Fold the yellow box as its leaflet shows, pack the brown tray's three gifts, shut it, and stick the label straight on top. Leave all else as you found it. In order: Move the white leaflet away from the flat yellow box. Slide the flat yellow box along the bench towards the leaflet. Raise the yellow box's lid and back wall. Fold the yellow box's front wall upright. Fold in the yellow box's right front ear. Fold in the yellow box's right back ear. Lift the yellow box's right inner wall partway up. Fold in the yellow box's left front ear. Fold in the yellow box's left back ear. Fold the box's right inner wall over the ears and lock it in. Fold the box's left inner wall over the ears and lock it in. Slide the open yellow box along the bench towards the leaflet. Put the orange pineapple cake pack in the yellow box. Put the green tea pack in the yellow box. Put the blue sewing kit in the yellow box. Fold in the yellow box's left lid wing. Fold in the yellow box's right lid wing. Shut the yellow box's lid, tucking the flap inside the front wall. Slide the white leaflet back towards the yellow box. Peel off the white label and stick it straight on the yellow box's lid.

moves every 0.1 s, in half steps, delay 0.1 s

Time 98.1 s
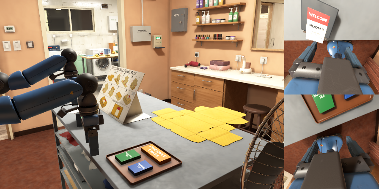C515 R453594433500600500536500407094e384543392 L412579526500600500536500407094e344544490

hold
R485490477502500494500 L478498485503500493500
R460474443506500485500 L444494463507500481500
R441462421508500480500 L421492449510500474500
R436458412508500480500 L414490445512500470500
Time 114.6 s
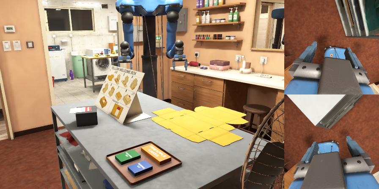C515 R464577737500594466400500500094e470549832 L584577738500594466400500499094e574549833

B501508495
B501503498
B503505495
B506510489
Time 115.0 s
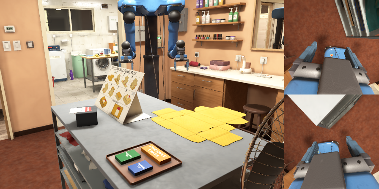C515 R466577737499594466400500501094e474549832 L586577736500594466400500501094e578549831

B509517482
B513523476
B517530470
B520535464
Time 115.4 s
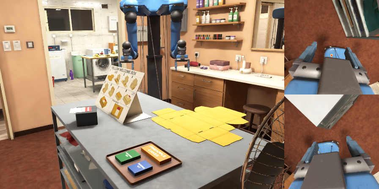C515 R467577737497594465400500508094e481549831 L587576728498594466400500507094e585549824

B523539458
B526544453
B528548449
B530551446
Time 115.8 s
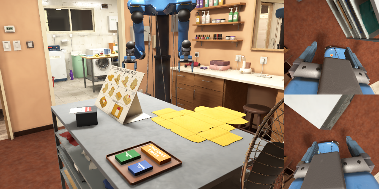C515 R473577734493594466402500521094e498549826 L590576709493594466402500521094e600549806

B533554442
B535556439
B535558437
B536559437
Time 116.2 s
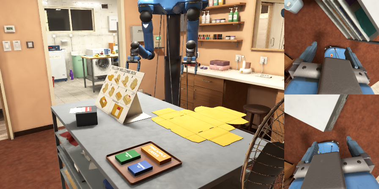C515 R480577730486594468408500539094e520549816 L591577683487594468408500538094e617549778

B537560436
B537559436
B535558436
B534557438
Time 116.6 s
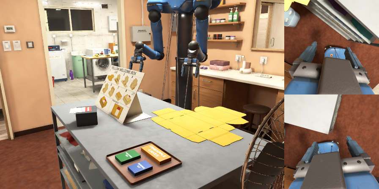C515 R486577723480594472417500556094e543549800 L585577656481594472417500556094e630549743

B533555441
B532552444
B530549447
B527546451
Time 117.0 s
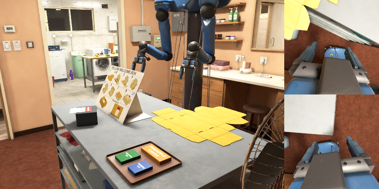C515 R490577716475594476430500572094e563549777 L574577630476594476430500571094e636549702

B524542456
B521536462
B518531467
B514526473
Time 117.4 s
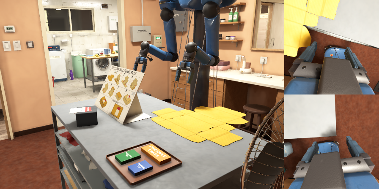C515 R492577711473594479439500579094e570549765 L566577616473594479438500579094e635549684

B511520479
B508514485
B504508492
hold
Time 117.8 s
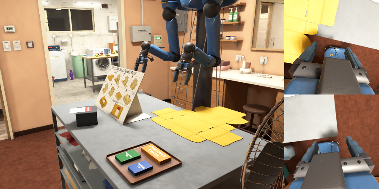C515 R493577708471594481444500583094e575549756 L560577609472594481443500582094e634549670

hold
E500501
E504515
E511538
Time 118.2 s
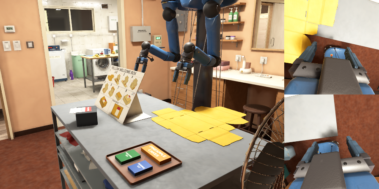C515 R493577709471594481444500583094e575549756 L561577611472594480443500582094e634549670

E516557
E516558
E511540
hold
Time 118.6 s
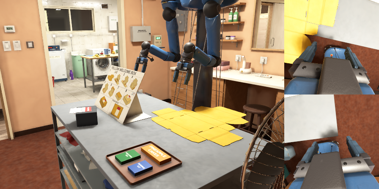C515 R493577709471594481443500582094e575549756 L561577610472594481443500582094e634549670

hold
hold
hold
hold
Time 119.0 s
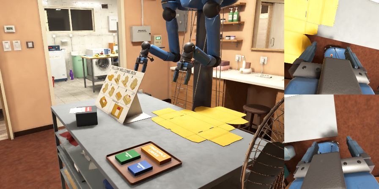C515 R493577709471594481443500582094e575549756 L561577610472594481443500582094e634549670

hold
R483504455494500511460 L458504476493500512460
R466508407486502520460 L416510451485502524460
R458510390484502523460 L401512441481502529460
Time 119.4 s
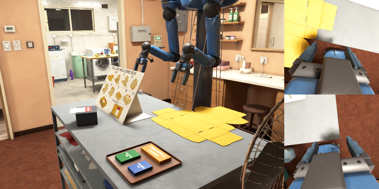C515 R490577702466591478444499583094e574549757 L554577606466591477443500582093e633550669

R460510389484502526500 L400512438481502529460
R461508390484500526500 L402510440481502529472
R463506391482500524464 L405508442480502530500
R462506393481502526500 L405506445480502530500
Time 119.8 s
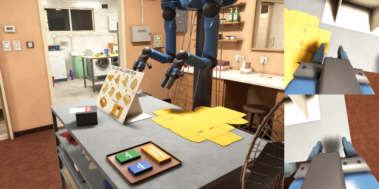C515 R480580675448579467445499584052e563551752 L530581591445576465445499583045e623551661

R462506393481502526500 L405506445479502529500
R462506393482500524500 L404506444479502529500
R462508393482500524500 L405508442481502529500
R462508393482500524500 L405508442481502529500
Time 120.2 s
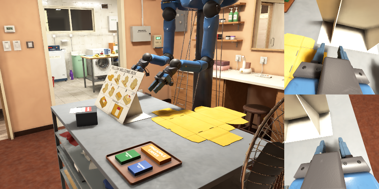C515 R473581654436565460446499584045e557551744 L511582581432559456446500584045e616551655

R463506394484502526500 L413506449483502527500
R464504393484502526500 L447502469489502517500
R468504401484500523500 L485500490495500506500
R483500439489498514500
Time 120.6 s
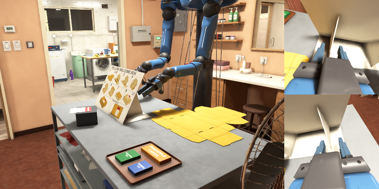C515 R463583627424545453447500585045e547547725 L496583571423543452447500585045e605549647

L503498503
R502498501
R500500503500500500500
hold
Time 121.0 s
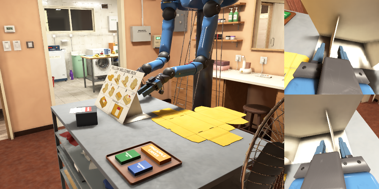C515 R463583625423542452447500585045e546546723 L496583572423542452447500585045e605549647

hold
hold
L498500499
R500500500
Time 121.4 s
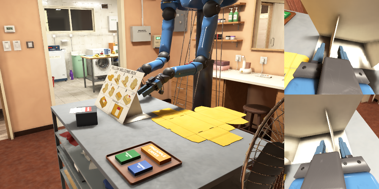C515 R463583625423542452447500585045e546546723 L496583572423543452447500585045e605549647

hold
R500498500 L500500500
hold
hold
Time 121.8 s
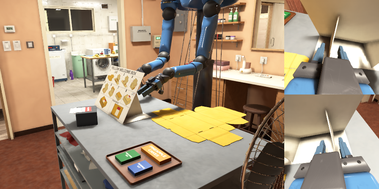C515 R463583625423542452447500585045e546546723 L496583572423542452447500585045e605549647

R483510489 L482508490
R465518479 L467518480
R458520476 L459522477
R458524476 L458524476
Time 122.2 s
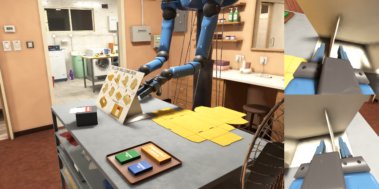C515 R458586622423542452447500585045e543544719 L491586569423542452447500585045e601547644

R459522477 L461522475
R464518481 L465518479
R481510489 L479510488
R495502496
